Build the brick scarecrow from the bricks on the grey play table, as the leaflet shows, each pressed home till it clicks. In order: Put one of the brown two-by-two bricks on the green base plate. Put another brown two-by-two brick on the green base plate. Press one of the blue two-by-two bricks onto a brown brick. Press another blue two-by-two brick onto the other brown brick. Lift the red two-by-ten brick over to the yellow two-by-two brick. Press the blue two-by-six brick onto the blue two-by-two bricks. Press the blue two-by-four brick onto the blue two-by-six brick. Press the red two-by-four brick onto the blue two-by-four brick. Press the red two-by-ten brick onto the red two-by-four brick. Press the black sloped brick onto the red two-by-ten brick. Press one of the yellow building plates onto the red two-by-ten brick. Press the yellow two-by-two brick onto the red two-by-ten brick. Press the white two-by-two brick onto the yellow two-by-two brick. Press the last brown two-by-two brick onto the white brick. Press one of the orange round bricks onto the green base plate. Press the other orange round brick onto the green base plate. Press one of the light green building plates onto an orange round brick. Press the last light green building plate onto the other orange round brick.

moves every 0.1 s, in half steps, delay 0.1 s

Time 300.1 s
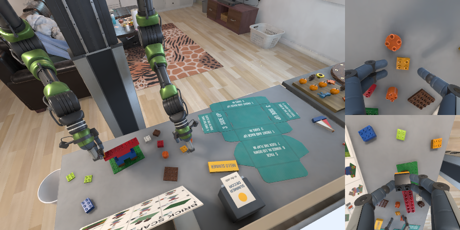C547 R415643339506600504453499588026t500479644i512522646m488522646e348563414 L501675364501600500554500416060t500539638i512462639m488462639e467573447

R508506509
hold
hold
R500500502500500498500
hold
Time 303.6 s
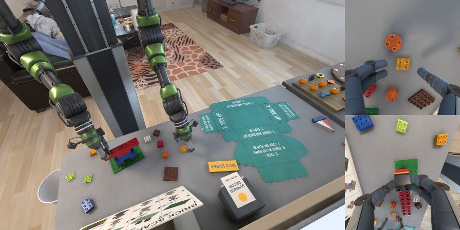C547 R417648342507600504449500586026t500479644i512522646m488522646e346564412 L501675364501600500554500416060t500539638i512462639m488462639e467573447

R498504500
R498502500
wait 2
R498502500t500513496i500488496m500489497 L500506500t500496494i500504494m500504494
R498500502t500504499i500496499m500496499 L500514500t500495493i500505493m500505493
Rt500499500i500501500m500501500 L500528498t500495493i500505493m500504493
R498498500t500498500i500502500m500502500 L500538498498500502500t500495496i500504496m500504496
R498492500t500497500i500503500m500503500 L500538498t500495498i500505498m500504498
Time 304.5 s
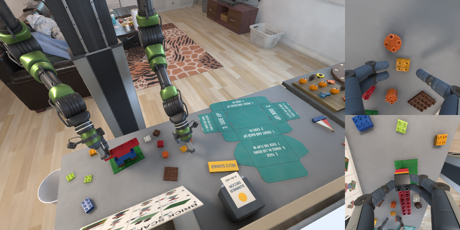C547 R417648342507600504449500586028t500477645i512522646m488523646e346563412 L501678364501600500554500416050t500535631i512467632m488467632e467573446

R493484497500502500500t500496500i500504500m500504500 L500530502t500495499m500505499
R478472489500516502500t500487500i500512500m500512500 L500516500t500495500i500505500m500505500
R457468487500536502500t500485500i500515500m500514500 Lt500495500i500505500m500505500
R439490502501560504500m500512500 Lt500495500i500505500m500505500
R431522524501576504500t500493500 Lt500495500i500505500m500505500
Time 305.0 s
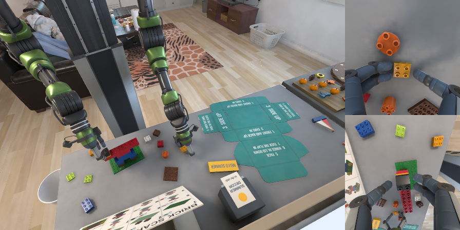C547 R414644340507600504457499590049t500466645i512532646m488532646e346563414 L501683364499600500554500416037t500528630i512473631m488473631e469573442

R428548544501590506500 Lt500495500i500505500m500505500
R432560552501598506500 Lt500495500i500505500m500505500
R435562551499602506500t500499501 Lt500495500i500505500m500505500
R439562551499604506500 Lt500499500i500505500m500505500
R440564553499604506500 Lt500497498i500502499m500502499
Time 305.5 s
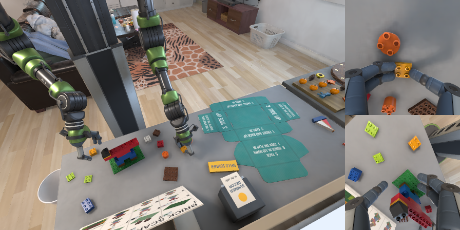C547 R398654349505600502526497597063t500459645i512539646m488539646e336560409 L501683364500600500554500416024t500521630i512480631m488480631e469573442

R438566557499602506500 Lt500497498
R440566555501592506500 L500494502t500495498i500502499m500502499
R445562550501580506500 L496484503i500503499m500503499
R460550537501558504500 L488466502
R474538527501536504500 L476446500t500496499
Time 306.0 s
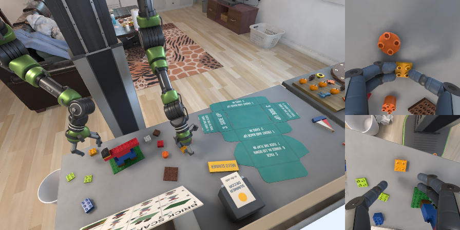C547 R386666359502600499578499563063t500459646i512539646m488539646e336562403 L501682364500600500554500416021t500519629i512481630m488481630e468573443

R486522514502518502500 L453430498t500496498i500503499m500503499
L430422495500502500500t500495498i500504499
L412420494t500494497i500504498m500504498
R500500502500500500500 L402420494
L397422493500502500500t500493497i500505498m500505498
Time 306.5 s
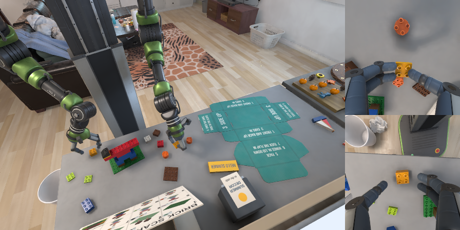C547 R383672362500600500587500549063t500459646i512539646m488539646e338563402 L490668363500600500553500415021t500519629i512481631m488481631e466573453

L397422493
L395424491498502500500t500492496i500506498m500506498
L393430493
L387442492t500491495i500507497m500507497
L383458493
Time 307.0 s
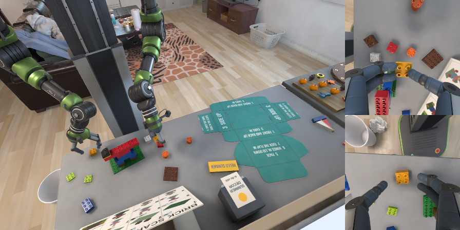C547 R383672362500600500587500549063t500459646i512539646m488539646e338563402 L468652361501600499552498415021t500519629i512481631m488481631e471572458

L389480492t500490494i500508496m500508496
L406498493500502500500
L432510495t500489493i500509496m500509496
L457516497
L480514499t500488493i500510496m500510496
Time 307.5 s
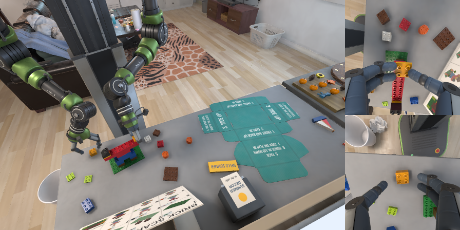C547 R383672362500600500587500549063t500459646i512539646m488539646e338563402 L447648359501600498552498414021t500519629i512481631m488481631e472573451

hold
Lt500487492i500511495m500511495
hold
Lt500486491i500512494
hold
L500500502t500485491m500512494
hold
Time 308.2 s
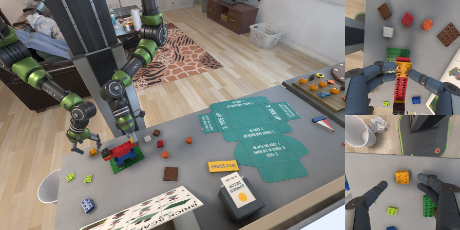C547 R383672362500600500587500549063t500459646i512539646m488539646e338563402 L444650359501600498551498414021t500519629i512481631m488481631e471573450

R502500502 Lt500484490i500513493m500513493
L501500504
hold
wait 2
L500504498502500502500
L500510498505500503500
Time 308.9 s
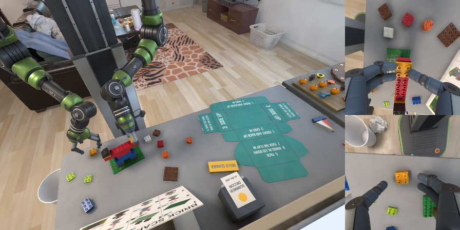C547 R383672362500600500587500549063t500459646i512539646m488539646e338563402 L444650359501600498551498414021t500519629i512481631m488481631e472573450

L500512498
L500510500
L500508500502500500500
hold
L500506502
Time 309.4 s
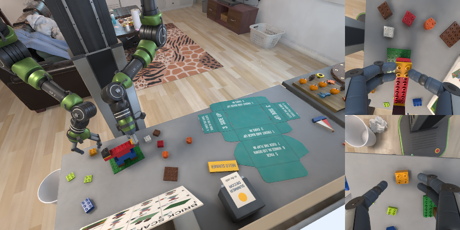C547 R383672362500600500587500549063t500459646i512539646m488539646e338563402 L444652358500600501551501414021t500519629i512481631m488481631e471573448

L500508502
hold
L500508502
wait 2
L500508502
L502510502
L502512502
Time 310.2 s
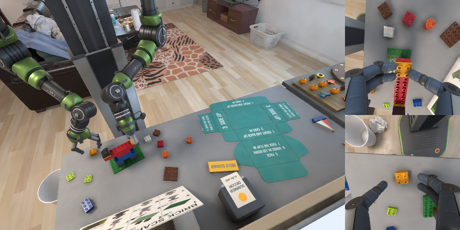C547 R383672363500600500587500549063t500459646i512539646m488539646e338563402 L444652358500600501551501414021t500519629i512481630m488481631e471573448

R500500500 L502512502
hold
hold
L500506502
L500504502
hold
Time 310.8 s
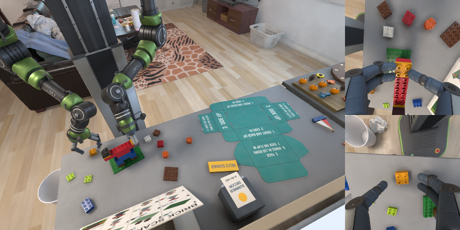C547 R383672363500600500587500549063t500459646i512539646m488539646e338563402 L444652358500600500551501414021t500518628i512480631m488480631e471573448

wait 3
L500506502
L500508502
L500510502
hold
hold
L502504502
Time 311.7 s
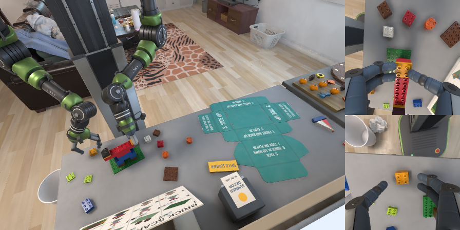C547 R383672363500600500587500549063t500459646i512539646m488539646e338563402 L444653358500600501551501414016t500515626i512482630m488482630e471573448

L500500502t500488493i500513494m500513494
hold
hold
hold
R500506502t500508500i500492501m500492501 L500498500t500490496i500510496m500510496
R500514500t500512500i500488501m500488501 L502496500t500503505i500499504m500499504
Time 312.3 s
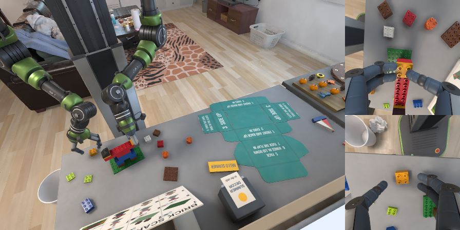C547 R383672362500600500587500549063t500459646i512539646m488539646e338563402 L444653359499600501552501414016t500515626i512482630m488482630e471573448

R500528500t500512499i500488500m500488500 Lt500516511i500485509m500486509
R500536500t500513500i500488500m500488500 L502498502t500523512i500479510m500479510
R500536500t500503499i500497499m500497499 L503494504t500527511i500479508m500479508
R500528498t500511497i500492498m500492498 L510492509t500527508i500488503m500488503
R500516498t500505500i500495500m500495500 L530488521502488500500t500526506m500495501
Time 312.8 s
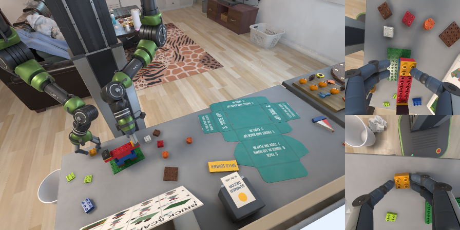C547 R383677363500600500587500549034t500474646i512525647m488525647e341565400 L444651358500600500551500414046t500527635i512465640m488465640e471573448

Rt500503501m500496501 L555484536502474500500t500520503
Rt500501500i500498500m500498500 L582490555502454500500t500513502
Rt500512496i500491497m500490497 L601498568500438500500t500501501
Rt500521491i500484494m500484494 L612508577500424500500t500490500
Rt500519492i500486495m500486495 L616512578500418500500t500487499
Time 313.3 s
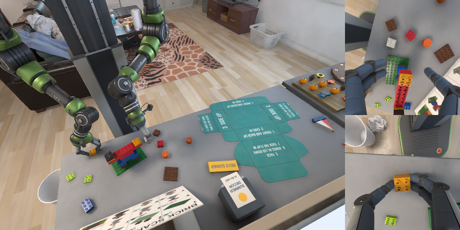C547 R383679362500600500587500549028t500477645i512522646m488522647e342565400 L456648366500600501569501427078t500555641i512460641m488460641e474572457

Rt500519493i500485495m500484495 L616514578500414500500
R500498500 L616514578500412498500
R502490500 L616514578502414498500
R504480499500498500500 L614514576502418498500t500499500
R512462500500490500500 L605512570502430498500
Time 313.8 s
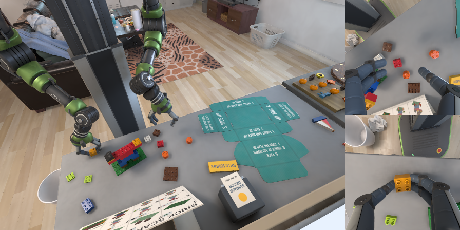C547 R383679362500600500587500549026t500479644i512522646m488522646e342565400 L480651383499600500598501481065t500542640i512460641m488460641e471570468

R526444500500476500500 L589512560500442498500
R548428498500456500500 L566508546500460498500
R570420496500436500500 L546506531500474498500
R586420496500420500500 L525502516
R594420495500410500500 L511502506502494498500
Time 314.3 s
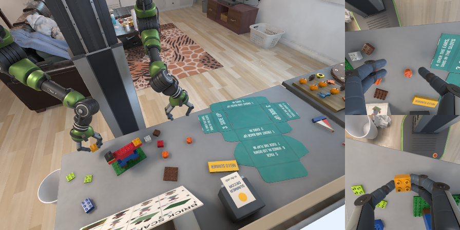C547 R390667362500600500574500567026t500479644i512522646m488522646e335563396 L497653395499600499598501521065t500542640i512460641m488460641e462569471

R598422494500406500500t500517494
R598424494500404500500
R597424496500404500500
R596426492500404500500
R596438478500406500500
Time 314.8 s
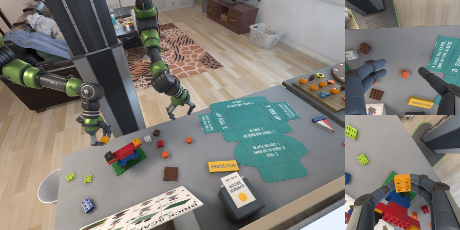C547 R411651361500600500516500599026t500479644i512522646m488522646e334563387 L499654396500600500597500523065t500542640i512460641m488460641e461569471

R593456460500412500500
R576484445500426498500
R555508442500442498500
R531522454498462498500
R515524471
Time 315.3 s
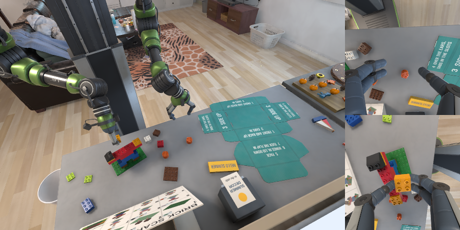C547 R429643353499600501457499590026t500479644i512522646m488522646e341566393 L499654396500600500597500523065t500542640i512460641m488460641e461569470

R506516487500492498500
hold
hold
hold
hold
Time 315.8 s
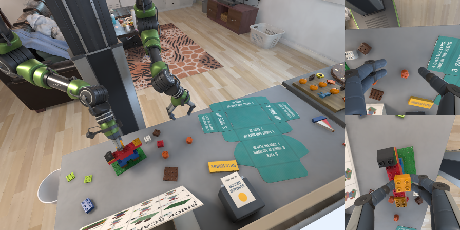C547 R431646350500600500449500586026t500479644i512522646m488522646e345567395 L499654396500600500597500523065t500542640i512460641m488460641e461569470

hold
hold
L500498498
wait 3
R504500497500496500500
R507502495500494502500 L500500502
R516502489502488502500
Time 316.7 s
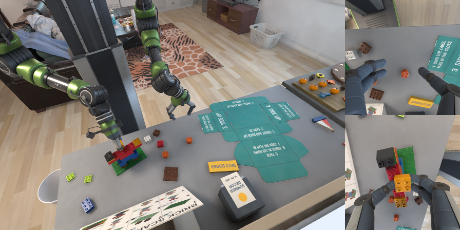C547 R431646350500600500449500586026t500479644i512522646m488522646e344567395 L499653396500600500597500523065t500542640i512460641m488460641e461569470

R522502486502486502500
R522500484502486502500
R516502489502488502500
R509504492
R504506497
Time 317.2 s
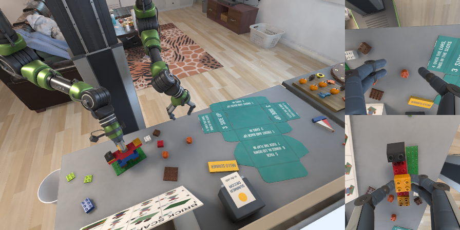C547 R435647347498600502441497581026t500479644i512522646m488522646e350569395 L499653396500600500597500523065t500542640i512460641m488460641e461569470

R500506500
R500506502
R500508500
R498510500
R498508502
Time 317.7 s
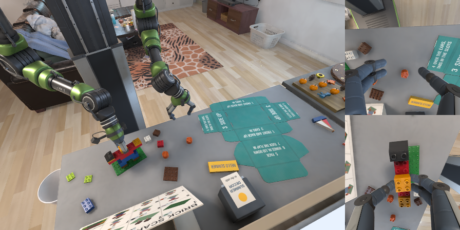C547 R435648347498600502440497580026t500479644i512522646m488522646e350569395 L499653396500600500597500523065t500542640i512460641m488460641e461569470

R497508505
R495508507
R493508507
R491508510
R489508510
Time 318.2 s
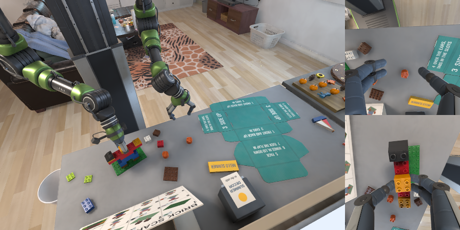C547 R435648347499600502440498580026t500479644i512522646m488522646e350569395 L499653396500600500597500523065t500542640i512460641m488460641e461569470

R489510510
R491510510
R493508507
hold
hold
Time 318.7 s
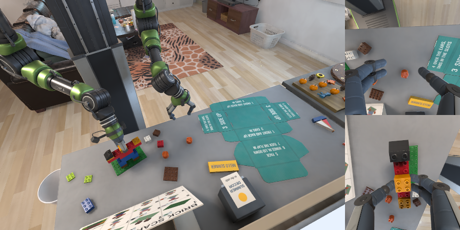C547 R434649349499600502440498580026t500479644i512522646m488522646e348568395 L499653396500600500597500523065t500542640i512460641m488460641e461569470

hold
R496512503
R496516503
R495518505
R494518503
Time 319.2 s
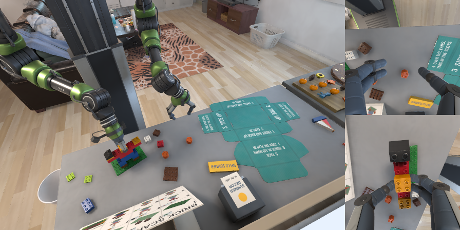C547 R434649349499600502440498580026t500479644i512522646m488521646e348568395 L499653396500600500597500523065t500542640i512460641m488460641e461569470

R494518503
Rt500518493m500485495 L500500498
R496516501
R496512501
R498508500t500520492i500484495m500483495
R498506502t500521492i500483495
Ri500482494m500482494
hold
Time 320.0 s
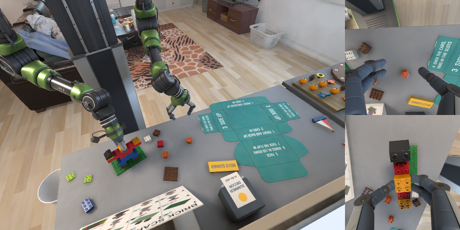C547 R434649349499600502440497580025t500479644i512522646m488522646e348568395 L499653396500600500597500523065t500542640i512460641m488460641e461569470

hold
R498504502t500511497i500491498m500491498
R498502502t500501500i500499500m500499500
Rt500499500i500501500m500501500
R498502502t500498500i500503500m500503500
R498496502t500497500i500504500m500504500
R501484504t500492500i500509500m500509500
R506460509500502500500t500481500i500515500m500515500
R514440522t500485501
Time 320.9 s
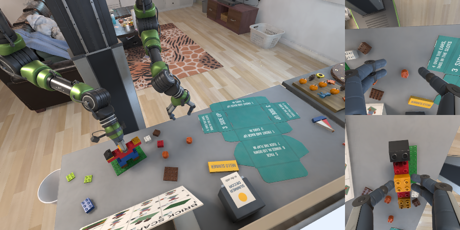C547 R434648349498600502440497580039t500472644i512528646m488528646e347568394 L499653396500600500597500523065t500542640i512460641m488460641e461569470

R531446552500506498500
R550466579498508498500
R563498599498510498500m500502500
R568526604498512500500
R565552601500512500500
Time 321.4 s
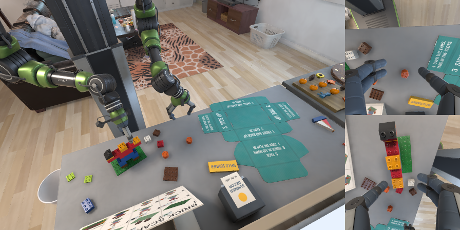C547 R441640361499600501444499583062t500459645i512539646m488539646e347569387 L499653396500600500597500523065t500542640i512460641m488460641e461569470

R560574591500512500500
R544594570500512498500i500501501
R530610548500510498500
R514610526500508498500
R504598512500506500500
